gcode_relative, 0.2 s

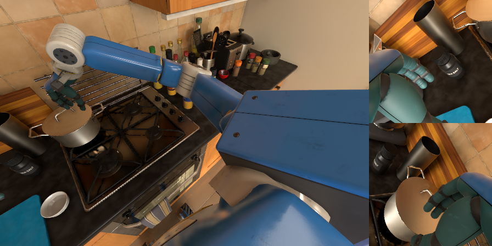R 624 -2 252, -1 0 -100, 79 61 0, 40, tips 15 19 125, 21 74 125, 4 74 126. L 533 260 192, 0 0 -100, -97 -26 -1, 72, tips 15 -3 125, 21 -91 125, 4 -90 125. Base. Camera 112 -49 591, 48 -42 -77, -66 -75 0

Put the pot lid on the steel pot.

M2
